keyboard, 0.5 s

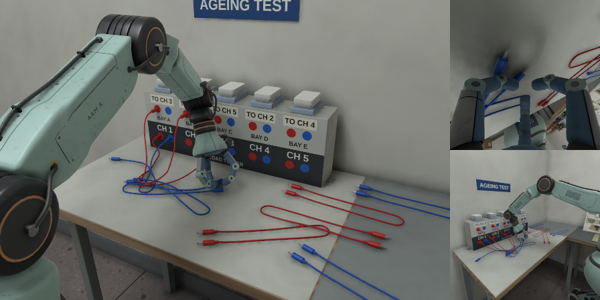R -33 523 863, 20 87 -46, 36 -50 -79, 25, tips 0 -20 132, 18 11 133, -18 11 133. Base. Camera 546, -1 43 90, 100 3 0

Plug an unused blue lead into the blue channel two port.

> d2 f8 s14 z2 thumb 0 -1 0
